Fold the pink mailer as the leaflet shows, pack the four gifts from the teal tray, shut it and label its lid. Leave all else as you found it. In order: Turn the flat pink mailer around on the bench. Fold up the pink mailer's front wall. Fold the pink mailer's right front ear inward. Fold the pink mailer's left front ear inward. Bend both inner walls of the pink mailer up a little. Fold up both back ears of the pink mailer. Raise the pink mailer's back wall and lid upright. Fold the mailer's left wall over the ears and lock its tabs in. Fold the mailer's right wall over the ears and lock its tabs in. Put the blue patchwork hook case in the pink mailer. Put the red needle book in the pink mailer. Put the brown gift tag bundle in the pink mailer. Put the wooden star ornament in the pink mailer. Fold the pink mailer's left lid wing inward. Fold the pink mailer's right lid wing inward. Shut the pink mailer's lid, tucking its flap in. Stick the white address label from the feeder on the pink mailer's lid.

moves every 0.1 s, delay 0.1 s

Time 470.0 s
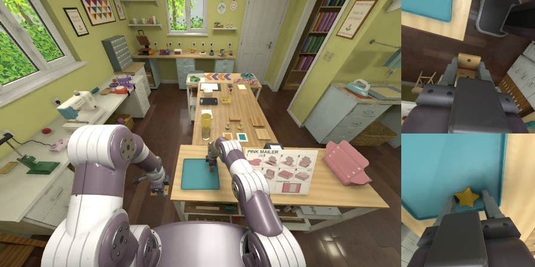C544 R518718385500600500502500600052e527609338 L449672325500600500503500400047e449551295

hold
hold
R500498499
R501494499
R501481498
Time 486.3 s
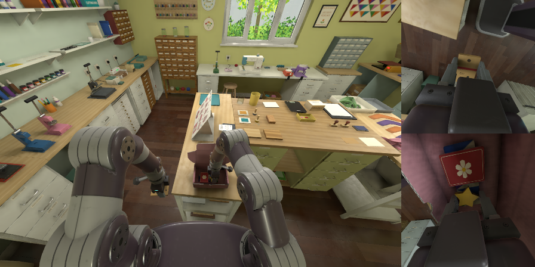C543 R519709360500600500503500600052e526588331 L449673325500600500503500400047e449552295

R500500499500500500512
hold
hold
R501485499
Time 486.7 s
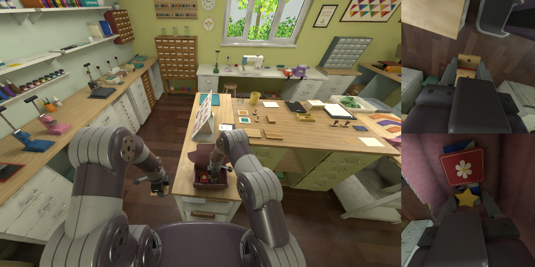C544 R519709359500600500503500600064e526588331 L449673325500600500503500400047e449552295

R501460499
R509446498 L511502508
R524447496 L529508525500502500500
R539457496500500500500 L542512537500503500500
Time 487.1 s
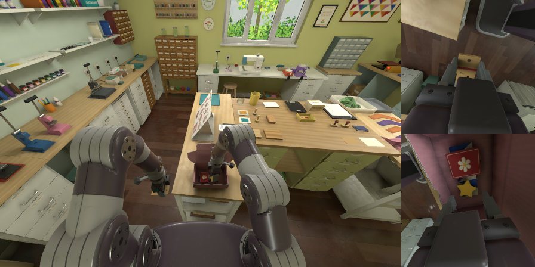C543 R521695359500600501503499600064e528576326 L451673327500600500503500400047e450553297

R550468496502500500500 L547513541501503500500
R555472496505500500500 L548513541
R556472496507500499500 L548512539501503499500
R555472498508500499500 L549512534
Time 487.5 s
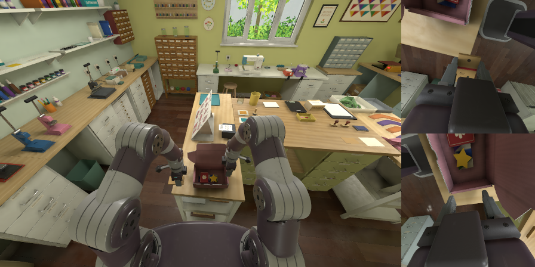C544 R540680357499600505503495600064e541562317 L470679343499600499499499400047e461562309

R554472500509501499500 L552513528
R543478500507501499500 L555515522
R520489499 L556518517
L546525512
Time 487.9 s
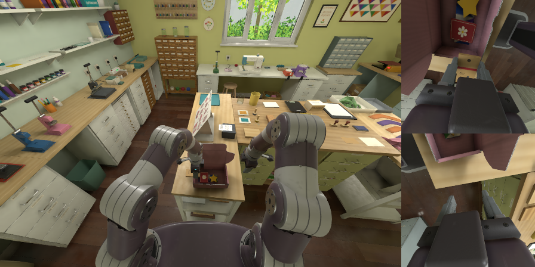C543 R562669358499599517504483598064e553554308 L493686356499600499496499400047e475574318

R500499500 L529533507
R499499500500500499500 L514533503
L505527500
R499498498 L500519499
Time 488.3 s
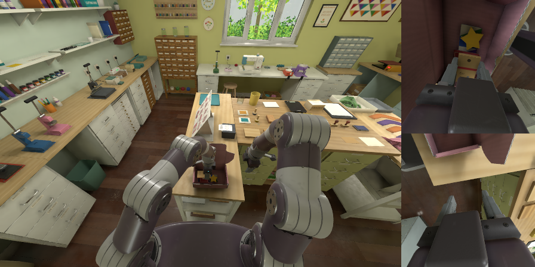C544 R563668358500599517504483598064e553554308 L508699360499600499496499400047e484588321

L499515498501500500500
L499510499
L499504499
hold
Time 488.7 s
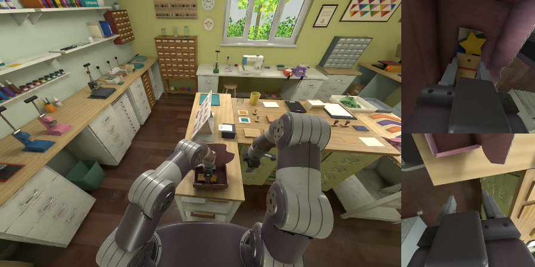C544 R563668358501599517504483598064e553554308 L508706360500600500496500400047e485594323

hold
hold
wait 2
R497499499
L498499500
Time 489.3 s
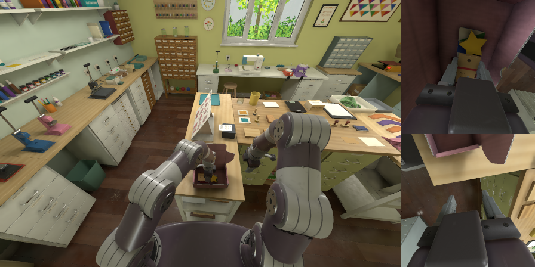C544 R563668358501599517504483598064e553554308 L508706360500600500496500400047e485594323

R498499499
hold
hold
L499499498500500500515
